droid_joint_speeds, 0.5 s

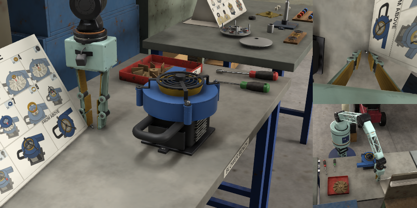R joints 7 56 77 0 46 -74, 961 -110 25, 0 0 -100, 92 -39 0, 30. Torso joints 104. Base. Camera 817 1106 603, -3 -92 -40, -100 3 0

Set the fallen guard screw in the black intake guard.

[0.00, -0.04, 0.10, 0.00, -0.06, 0.00, 0.83, 0.000, 0.000, 0.000, 0.000]
